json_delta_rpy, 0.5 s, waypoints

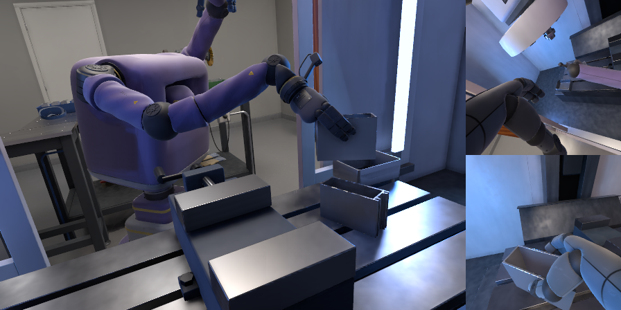R 758 -282 167, 64 22 -74, 26 -96 -6, 38, tips 17 13 105, 26 68 107, 7 68 107. L 406 -79 460, 0 0 -100, -100 0 0, 83, tips 17 11 104, 26 -92 107, 7 -92 107. Camera 786 -907 336, -39 86 -33, 92 38 -11

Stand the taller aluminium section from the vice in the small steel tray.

{"right": {"position": {"x": 40.9, "y": 97.9, "z": -25.0}, "rotation": {"roll": -1.2, "pitch": 0.3, "yaw": 22.4}, "grip": 0.29, "thumb": {"thumb_x": 3.7, "thumb_y": 29.1, "thumb_z": -7.1}, "index": {"index_x": 0.0, "index_y": -22.8, "index_z": -7.0}, "middle": {"middle_x": 0.0, "middle_y": -12.8, "middle_z": -3.0}}, "left": {"position": {"x": 0.1, "y": 0.3, "z": 0.3}}}
